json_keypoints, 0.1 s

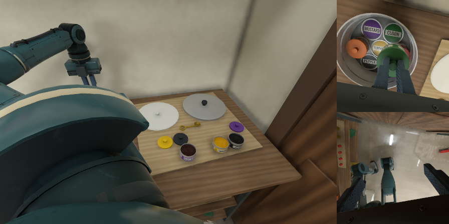R 338 -238 251, 0 0 -100, 1 -100 0, 110. L 124 699 150, -1 0 -100, 91 -40 -1, 14. Base. Head 55 40. Camera 77 70 484, 43 63 -65, 82 -57 0
{"right": {"points": [338.1, -237.9, 371.2, 337.4, -173.4, 250.9, 338.4, -303.4, 251.5]}, "left": {"points": [125.2, 699.5, 270.0, 139.2, 692.1, 149.9, 108.2, 705.9, 150.2]}, "base": [0.0, 0.0, 0.000], "head": [0.967, 0.704]}

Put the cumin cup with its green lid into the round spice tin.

{"right": {"points": [338.1, -238.0, 371.2, 337.4, -173.5, 250.9, 338.4, -303.5, 251.5]}, "left": {"points": [120.5, 705.0, 268.5, 127.9, 700.8, 148.4, 109.6, 708.9, 148.7]}, "base": [-0.1, 0.1, 0.000]}
